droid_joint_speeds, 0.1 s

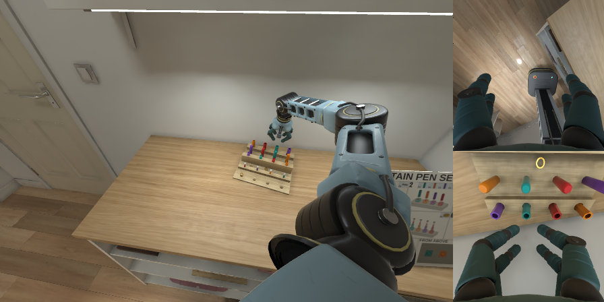R joints 106 84 -126 59 -92 59 135, 406 -733 113, 14 -30 -94, 91 41 1, 26, tips 19 -21 131, 19 21 131, -19 21 131, -19 -21 131. L joints 116 43 -101 87 -71 98 -47, 509 214 325, 0 0 -100, 0 -100 0, 112, tips 19 66 131, 19 -66 131, -19 -66 131, -19 66 131. Torso joints 715. Base. Head -46 41. Camera 112 -62 623, 52 -54 -66, -72 -70 0

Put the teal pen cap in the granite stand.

[-0.23, -0.10, -0.05, -0.09, 0.18, -0.21, 0.00, 0.76, 0.000, 0.000, 0.000, 0.000, 0.000, 0.000, 0.000, 0.000, 0.000, 0.000, 0.000, 0.000, 0.00, 0.00, 0.00, 0.00, 0.00, 0.00, 0.00, 0.00, 0.000, 0.000, 0.000, 0.000, 0.000, 0.000, 0.000, 0.000, 0.000, 0.000, 0.000, 0.000, 0.000, 0.000, 0.000, 0.00, 0.00, 0.00]
